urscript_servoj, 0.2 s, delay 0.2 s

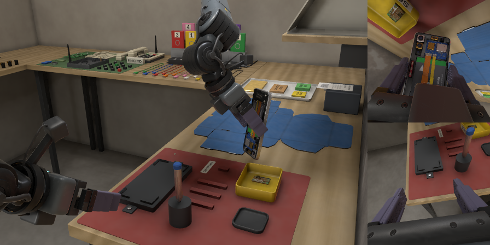R joints -11 40 -13 86 -72 7 168, 272 -216 103, 0 82 -57, 100 0 -1, 90. L joints 40 34 -87 95 -40 -77 -18, 435 187 102, 50 32 -80, -65 75 -11, 76. Torso joints 707. Base. Camera 641 -583 426, -42 83 -37, 89 45 -2
servoj([-0.1858, 0.6956, -0.2197, 1.4976, -1.2561, 0.1139, 2.9328]) # right
rq_move(12) # right
servoj([0.6933, 0.5906, -1.5181, 1.6617, -0.7034, -1.3519, -0.3226]) # left
rq_move(50) # left
set_torso([0.707])
set_base([0.000, 0.000, 0.0000])

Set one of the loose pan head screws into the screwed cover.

servoj([0.8867, 0.5677, -1.8397, 1.6206, -0.5186, -1.3372, -0.3199]) # left
rq_move(76) # left
